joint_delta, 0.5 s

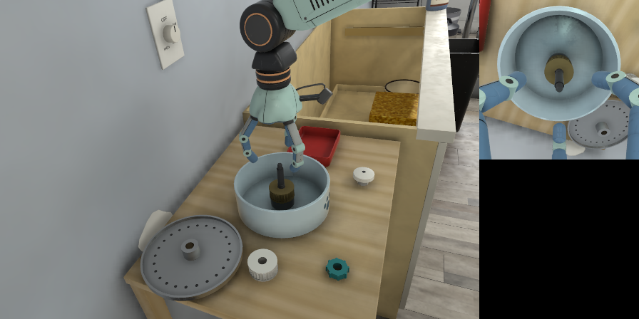R joints 0 12 92 0 65 -92, 472 5 979, 0 1 -100, -4 100 1, 84, tips 0 -50 146, 43 25 147, -43 25 146. Torso joints 166. Base. Camera 186 500 1373, 51 -65 -57, -83 -54 -13

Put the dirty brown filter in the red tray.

R501531554500413498484t500509500i493496500m507495500 B500500500
